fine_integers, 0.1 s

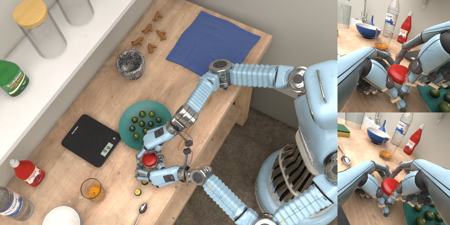R 706 -91 55, -1 23 -97, 100 -2 -1, 14, tips 14 71 127, 32 141 128, 5 62 75, -9 59 62, -21 58 57. L 734 -79 23, 18 -80 -57, -98 -21 -1, 70, tips 16 -31 127, 28 -112 128, 6 -124 127, -9 -59 62, -21 -58 56. Camera 593 457 1476, 1 -45 -89, -97 21 -12
70594,-9139,5537,-21186,-20726,-2342,1386,1411,7117,12690,3166,14138,12845,471,6167,7492,-931,5890,6221,-2083,5782,5693,73417,-7937,2316,18375,-15008,9680,7015,1589,-3122,12703,2810,-11211,12780,637,-12363,12701,-916,-5907,6237,-2067,-5839,5644

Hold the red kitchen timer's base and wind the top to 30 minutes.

70529,-8877,5605,-22765,-19106,-2497,0,1151,8351,12362,2836,12886,12976,592,6047,7100,-962,5852,6270,-1990,5842,5651,73437,-7933,2329,18389,-14968,9744,5550,1589,-3219,12802,2602,-10018,12485,640,-12376,12736,-959,-5830,6277,-1967,-5740,5645
